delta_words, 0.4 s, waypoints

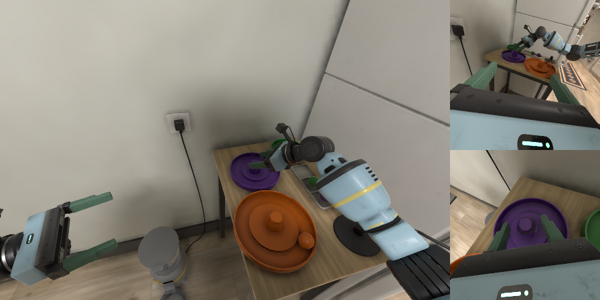R 120 429 458, -61 64 47, 61 0 79, 63. L -243 338 183, 86 7 50, 50 1 -86, 110. Base. Camera 498, 0 64 77, 100 0 0

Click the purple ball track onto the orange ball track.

R left 5 down 37 away 4 tipaway 0 L near 1 tipaway 0 B500500500
